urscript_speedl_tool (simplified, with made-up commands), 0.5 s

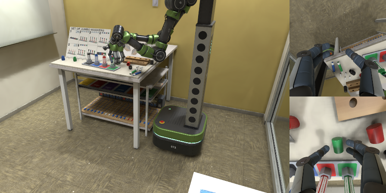R -225 634 1970, -6 100 3, 88 7 -47, 42, tips 0 -30 145, 12 29 147, -12 29 147. L -216 530 1606, 0 100 0, -62 0 78, 39, tips 0 29 146, 12 -27 147, -12 -27 147. Base. Camera 1437, 1 45 89, 100 -2 0

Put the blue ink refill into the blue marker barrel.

right: speedl(in_tool([0.113, 0.007, -0.139, -0.03, 0.01, 0.30]), a=5)
right: rq_move(170)
right: set_thumb([0.000, 0.000, 0.000])
right: set_index([0.000, 0.000, 0.000])
right: set_middle([0.000, 0.000, 0.000])
left: speedl(in_tool([0.000, 0.000, 0.000, 0.00, 0.00, 0.00]), a=5)
left: rq_move(175)
left: set_thumb([0.000, 0.000, 0.000])
left: set_index([0.000, 0.000, 0.000])
left: set_middle([0.000, 0.000, 0.000])
set_base([0.000, 0.000, 0.000])
